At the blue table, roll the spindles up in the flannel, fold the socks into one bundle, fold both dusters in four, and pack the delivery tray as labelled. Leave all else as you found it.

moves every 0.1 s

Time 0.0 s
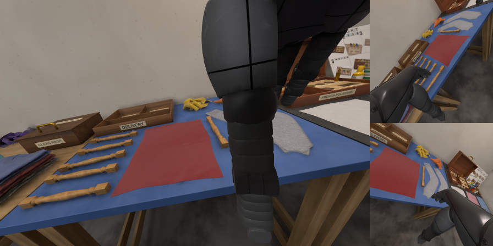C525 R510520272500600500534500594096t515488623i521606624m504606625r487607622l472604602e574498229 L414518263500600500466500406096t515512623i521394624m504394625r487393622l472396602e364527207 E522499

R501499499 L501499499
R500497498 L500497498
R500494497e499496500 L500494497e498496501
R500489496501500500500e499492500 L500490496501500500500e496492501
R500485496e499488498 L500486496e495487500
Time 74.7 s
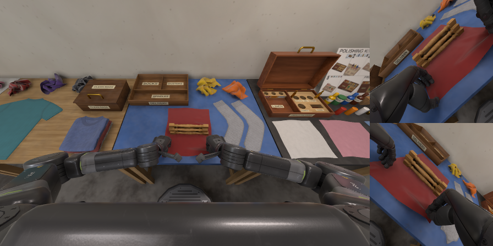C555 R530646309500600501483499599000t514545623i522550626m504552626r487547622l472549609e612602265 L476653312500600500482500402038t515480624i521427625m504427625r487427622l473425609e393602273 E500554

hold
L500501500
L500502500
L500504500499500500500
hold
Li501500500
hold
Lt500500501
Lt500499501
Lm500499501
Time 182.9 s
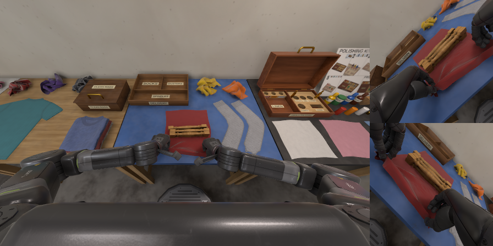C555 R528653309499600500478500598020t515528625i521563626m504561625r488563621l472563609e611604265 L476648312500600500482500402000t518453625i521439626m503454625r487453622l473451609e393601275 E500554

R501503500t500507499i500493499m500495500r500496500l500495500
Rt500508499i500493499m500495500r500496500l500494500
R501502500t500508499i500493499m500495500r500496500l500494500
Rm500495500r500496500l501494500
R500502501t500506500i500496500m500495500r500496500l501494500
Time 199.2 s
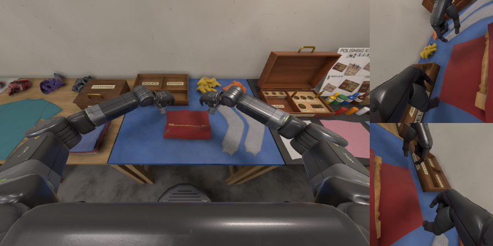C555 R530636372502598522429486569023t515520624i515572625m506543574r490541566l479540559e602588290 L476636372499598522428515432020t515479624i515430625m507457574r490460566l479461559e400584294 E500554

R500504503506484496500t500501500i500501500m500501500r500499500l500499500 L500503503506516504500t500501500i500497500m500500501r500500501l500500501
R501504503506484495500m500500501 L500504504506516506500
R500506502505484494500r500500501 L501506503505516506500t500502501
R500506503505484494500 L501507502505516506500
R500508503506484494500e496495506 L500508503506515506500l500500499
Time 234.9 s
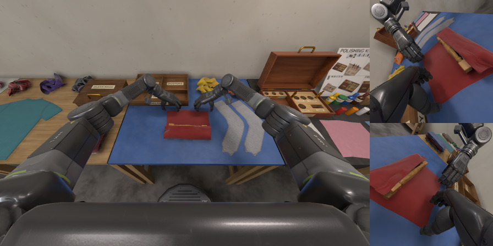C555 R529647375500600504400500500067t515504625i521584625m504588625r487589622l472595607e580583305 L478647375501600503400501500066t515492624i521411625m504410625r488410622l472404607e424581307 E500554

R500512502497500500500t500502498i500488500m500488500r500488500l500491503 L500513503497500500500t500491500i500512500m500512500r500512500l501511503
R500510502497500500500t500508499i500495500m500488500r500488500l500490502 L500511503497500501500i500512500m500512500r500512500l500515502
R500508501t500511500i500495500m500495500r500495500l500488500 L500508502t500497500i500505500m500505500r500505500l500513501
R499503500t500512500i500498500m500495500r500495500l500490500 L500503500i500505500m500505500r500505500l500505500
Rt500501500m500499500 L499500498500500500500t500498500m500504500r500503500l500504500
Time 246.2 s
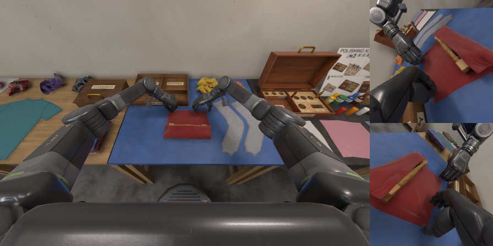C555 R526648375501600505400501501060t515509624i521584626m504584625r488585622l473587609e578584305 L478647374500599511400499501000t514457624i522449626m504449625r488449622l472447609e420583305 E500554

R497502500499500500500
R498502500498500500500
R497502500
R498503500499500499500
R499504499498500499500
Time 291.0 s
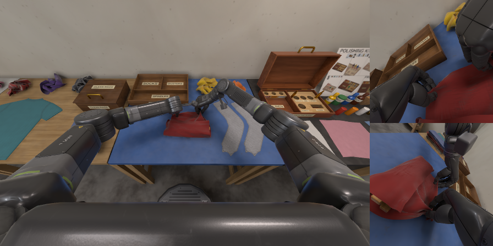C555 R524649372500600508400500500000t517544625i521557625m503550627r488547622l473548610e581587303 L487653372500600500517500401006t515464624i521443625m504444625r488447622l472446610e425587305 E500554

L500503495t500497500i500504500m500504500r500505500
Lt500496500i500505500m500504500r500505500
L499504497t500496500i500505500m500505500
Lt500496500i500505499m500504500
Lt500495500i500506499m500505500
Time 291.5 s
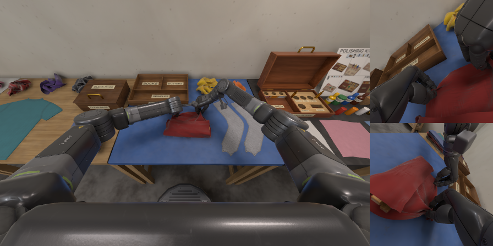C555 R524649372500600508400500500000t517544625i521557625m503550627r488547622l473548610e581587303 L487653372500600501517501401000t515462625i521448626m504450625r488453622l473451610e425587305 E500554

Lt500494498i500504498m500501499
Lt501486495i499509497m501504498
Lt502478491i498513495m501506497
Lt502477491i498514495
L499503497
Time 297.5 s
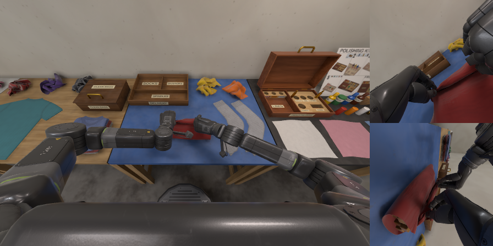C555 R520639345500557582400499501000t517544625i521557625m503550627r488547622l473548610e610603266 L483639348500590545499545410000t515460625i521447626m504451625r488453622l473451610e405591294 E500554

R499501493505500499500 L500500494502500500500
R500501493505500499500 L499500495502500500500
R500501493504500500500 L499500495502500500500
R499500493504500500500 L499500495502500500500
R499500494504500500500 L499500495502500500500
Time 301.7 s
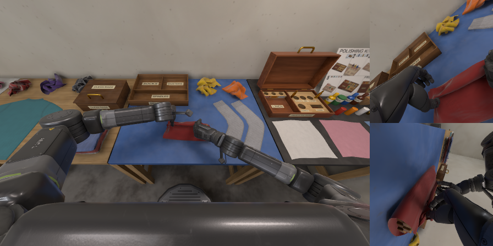C555 R520640341501547588400500501000t517544625i521557625m503550627r488547622l473548610e609609257 L483640351500600500499500400043t515482625i521425625m504424625r487424622l472422609e407582300 E500554

L499501500495500500500l500497500
L499502501492500500500
L499503501490500500500
L499504502489500500500
L499505502488500501500
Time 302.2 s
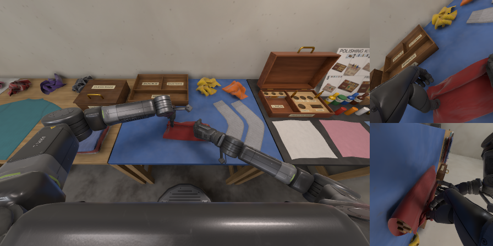C555 R520640341501547588400500501000t517544625i521557625m503550627r488547622l473548610e609609257 L482642351500599485500485401048t515484625i521422625m504422625r487422622l472419609e409581302 E500554

L499505502487500501500
L499505502487500500500
L499505502486500500500e511496507
L499504502488500500500
L500502503493500500500
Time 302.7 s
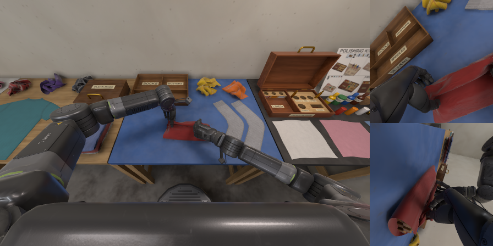C555 R520640340501547588400500501000t517544625i521557625m503550627r488547622l473548610e609609257 L482645351499592462500462408048t515484625i521422625m504422625r487422622l472419609e415580305 E500554

L499500505497500500500
L499499505
L499499505
L500499505
L500499504
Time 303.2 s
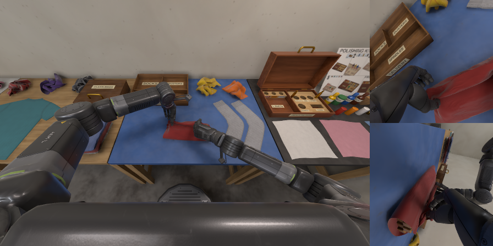C555 R520640341501547588400500501000t517544625i521557625m503550627r488547622l473548610e609609257 L482645354499591459499459409048t515484625i521422625m504422625r487422622l472419609e417580306 E500554

L500499503
L499499502
L499499501
hold
hold
Lt500496500i500502500m500502500r500503500l500503500
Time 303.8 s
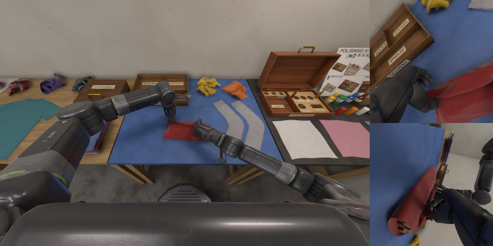C555 R520640341501547588400500501000t517544625i521557625m503550627r488547622l473548610e609609257 L482645355499591459500459409048t515484625i521422625m504422625r487422622l472419609e418580306 E500554

R500498500 L500499498t500494500i500505500m500505500r500505500l500505500
R500496500 Lr500505500l500505500
R500495501 L499498497i500505500m500505500r500504500l500504500
R500494502 L499498497t500495499m500501500r500505500l500505500
R500494502 L500498497t500499500m500502500r500501500l500501500
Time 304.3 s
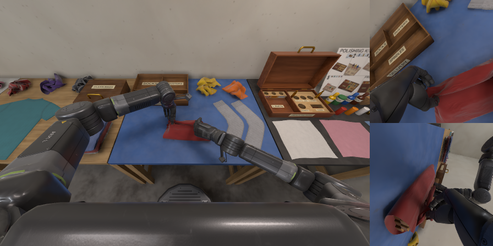C555 R520638342501547588400500501000t517544625i521557625m503550627r488547622l473548610e609608258 L482645355499591459500459409034t515477624i521429625m504427625r487429622l472427609e418580306 E500554

R500494502 L500498497
R500494502 L499498496
R501494503 L499498496
R501495502 L499498497
R501495502 L500498497
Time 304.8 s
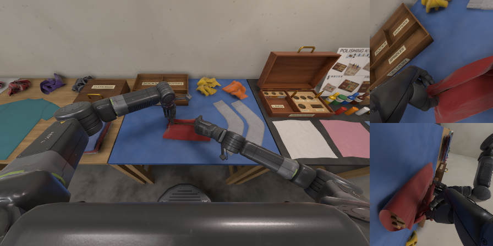C555 R521636343501547588400500501000t517544625i521557625m503550627r488547622l473548610e610607260 L482644353499591459500459409034t515478625i521429625m504429625r487428622l472426609e417580306 E500554

R500494502 L500498497
R500494502 L500498497
R501495502 L499498497
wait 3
R499498499
hold
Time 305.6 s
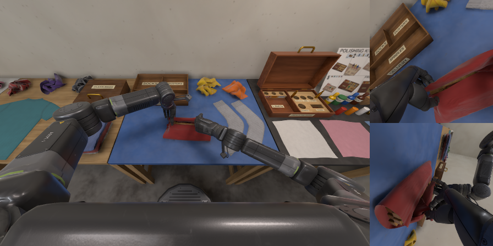C555 R521634345501547588400500501000t517544625i521557625m503550627r488547622l473548610e611605262 L482644352499591459500459409034t515478625i521429625m504429625r487428622l472426609e416580306 E500554

L500498498501500499500
L501497497
R499500498 L501496496
R499500498 L501495496
R498500498501500500500 L500494497
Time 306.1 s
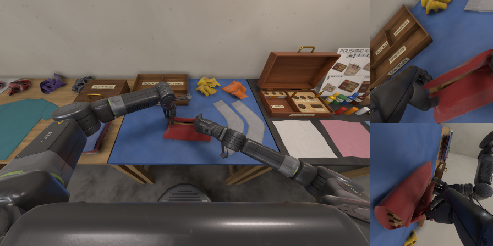C555 R521634344501547588400500501000t517544625i521557625m503550627r488547622l473548610e610605262 L483643351500592460499460408034t515478625i521429625m504429625r487428622l472426609e415579305 E500554

L500493498
R499500498 L500493498
L500493498
R499500498 L500493498
L500493498
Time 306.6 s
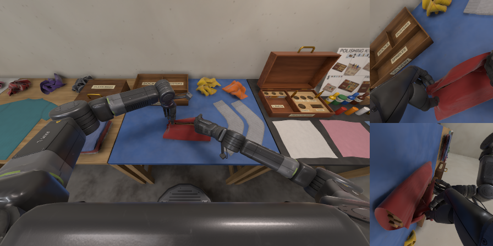C555 R521634344501546589400500501000t517544625i521557625m503550627r488547622l473548610e610606261 L483639351500592460499460408034t515478625i521429625m504429625r487428622l472426609e415578306 E500554

R499499498 L500493497
R499499498 L500493497
R499500497 L500493498
L500493498
R499499498 L499494497
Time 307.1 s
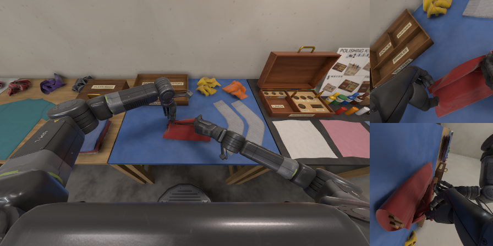C555 R521635343501546589400500501000t517544625i521557625m503550627r488547622l473548610e610607260 L483637350500592460499460408034t515478625i521429625m504429625r487428622l472426609e414577306 E500554

R499499498 L499494497
L499494497
R499500498 L500493497
R499500498 L500493496
R499500497 L500494496
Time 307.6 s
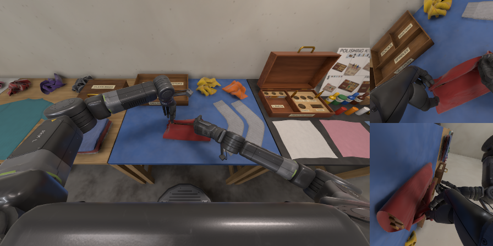C555 R520635343501546589400500501000t517544625i521557625m503550627r488547622l473548610e610607260 L483634349500592460499460408034t515478625i521429625m504429625r487428622l472426609e414576306 E500554

L500494496
R499500498 L500494496
R499500498 L499495497
L499496498
hold
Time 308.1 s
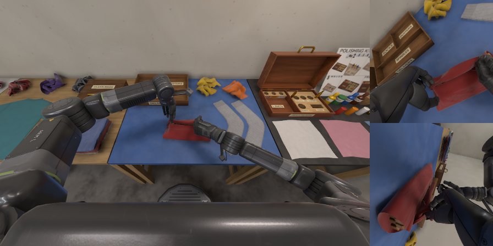C555 R520636342501546589400500501000t517544625i521557625m503550627r488547622l473548610e609607260 L483631348500592460499460408034t515478625i521429625m504429625r487428622l472426609e413575306 E500554

hold
hold
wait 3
Lt500501500i500498500m500499500r500499500l500499500
L500499500499500500500t500507500i500493500m500493500r500493500l500493500
L499499502498500500500t500510500i500490500m500490500r500490500l501493500e502496502
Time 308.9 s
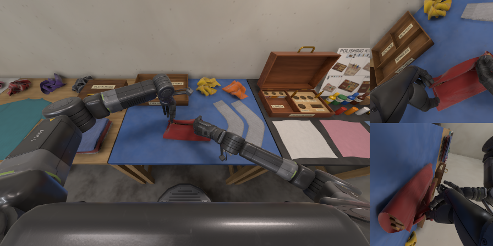C555 R520636342501546589400500501000t517544625i521557625m503550627r488547622l473548610e609607260 L483631348500591459499459409038t515479625i521427625m504427625r487426622l472424609e413575306 E500554

L499498504497500500500l501494500
L499498505497500500500l500496500
L499499505497500500500
L499500505497500500500
L499500505496500500500l500499500
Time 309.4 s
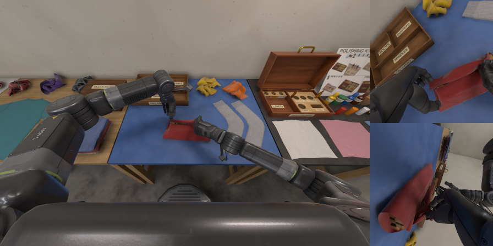C555 R520636342501546589400500501000t517544625i521557625m503550627r488547622l473548610e609607259 L483632351500588453499453412054t515488625i521419625m504419625r487418622l472417609e416574307 E500554

L499501505496500500500
L499502504497500500500
L499503502498500500500
L499504502498500500500
L500504502498500500500
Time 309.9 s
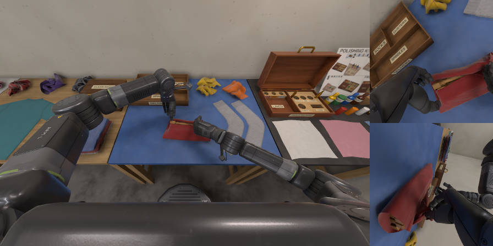C555 R520636342501546589400500501000t517544625i521557625m503550627r488547622l473548610e609607259 L482633353500586448499448414055t515488625i521419625m504419625r487418622l472416609e419574308 E500554

L500504502498500500500
L499505502498500500500
L499505502498500500500
L499504502498500500500
L500504501
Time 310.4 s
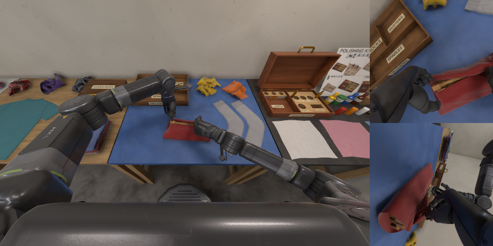C555 R520636342501546589400500501000t517544625i521557625m503550627r488547622l473548610e609607259 L482636354500583445499445417055t515488625i521419625m504419625r487418622l472416609e421576309 E500554

L499505500
L499505500499500500500
L499505500
L500504499
L500504498
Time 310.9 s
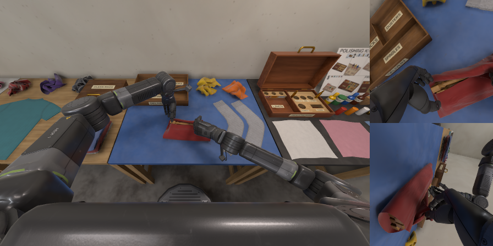C555 R520636342501546589400500501000t517544625i521557625m503550627r488547622l473548610e609607259 L482639354500583444499444417055t515488625i521419625m504419625r487418622l472416609e423577309 E500554

L499505498
L499505498
L499505498
L500504497
L500504497
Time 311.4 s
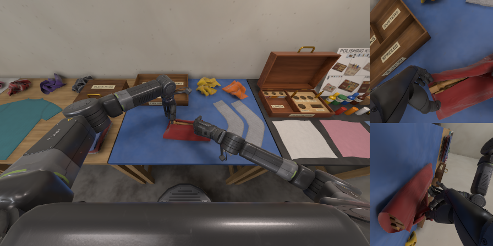C555 R520636342501546589400500501000t517544625i521557625m503550627r488547622l473548610e609607259 L482642354500583444499444417055t515488625i521419625m504419625r487418622l472416609e423579308 E500554

L500504497
L499503495
L499502494
L499501493
L499501493
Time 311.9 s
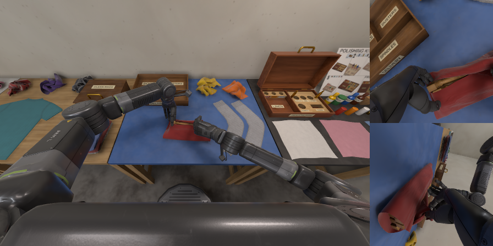C555 R520636342501546589400500501000t517544625i521557625m503550627r488547622l473548610e609607259 L482644352500583444499444417055t515488625i521419625m504418625r487418622l472416609e422580307 E500554

L499499494
L500496495
L500495495
L500495495
L499494496
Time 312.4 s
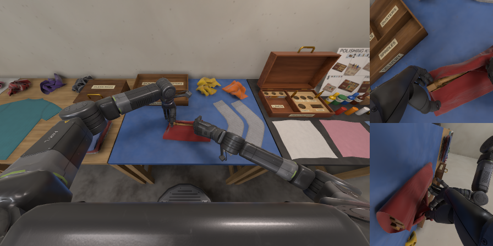C555 R520636342501546589400500501000t517544625i521557625m503550627r488547622l473548610e609607259 L482643349500583444499444417055t515488625i521419625m504418625r487418622l472416609e420580307 E500554

L499493498
L499493498
L499493498e498494502
L499493498
L500493497
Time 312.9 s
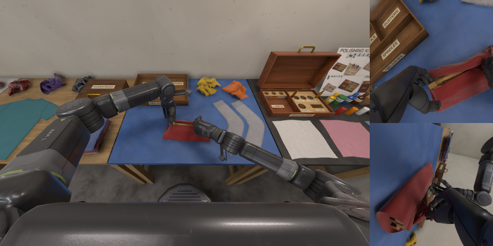C555 R520636342501546589400500501000t517544625i521557625m503550627r488547622l473548610e609607260 L482639348500583444499444417055t515488625i521419625m504418625r487418622l472416609e419577307 E500554

L500494496
L500494496
L499494496
L499494496
L500495497
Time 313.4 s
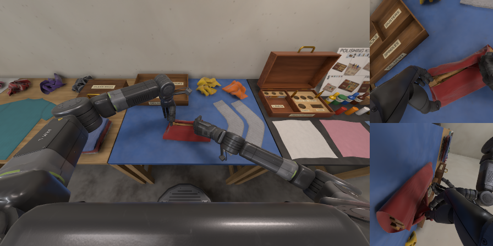C555 R520635342501546589400500501000t517544625i521557625m503550627r488547622l473548610e610607260 L482637347500583444499444417055t515488625i521419625m504418625r487418622l472416609e417577307 E500554

L500497498
hold
hold
R500498501498500499500 L499495498502500500500t500497500i500503500m500503500r500503500l500503500
R500497503497500499500 L499491497504500500500t500491500i500509500m500509500r500509500l500509500
R500497506495500500500 L498488497507500500500t500488500i500512500m500512500r500512500l500512500
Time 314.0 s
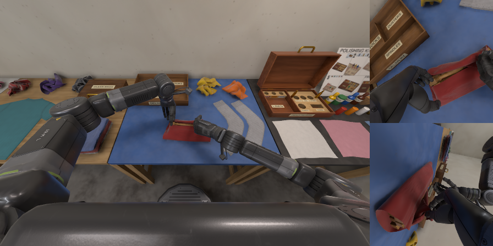C555 R520635343501548588400501501000t517544625i521557625m503550627r488547622l473548610e610606262 L482635346500584446499446416049t515485625i521422626m504422625r487421622l472420609e416576307 E500554

R500498507493500500500 L499487495508500500500t500489500i500512500m500512500r500512500l500511500
R501497509493500500500 L501487491510500500500t500489500i500513500m500512500r500513500l500512500
R501497510492500500500 L503490487512500500500t500489500i500512500m500512500r500512500l500512500
R501497510491500500500e502481522 L504493484513500500500t500490500i500506500m500505500r500506500l500505500
R501498510490500500500e502481521 L505496483514500500500t500495500i500504500m500505500r500504500l500504500
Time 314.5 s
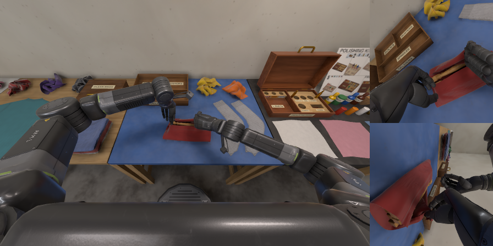C555 R521635348501560580400501501000t517544625i521557625m503550627r488547622l473548610e611599271 L483630342500593464500464407013t515468625i521440626m504440626r487440622l472437609e410574305 E500554

R501498510490500500500 L506498482514500500500t500498499i500502499m500501499
R501499510490500500500 L507499481514500500500t501493497i500506498m500504499
R501499511491500500500 L508500481514500500500t500498500i500501500m500501500
R501500511491500500500 L509502480514500500500
R501501510490500501500 L512505479514500500500e508510500
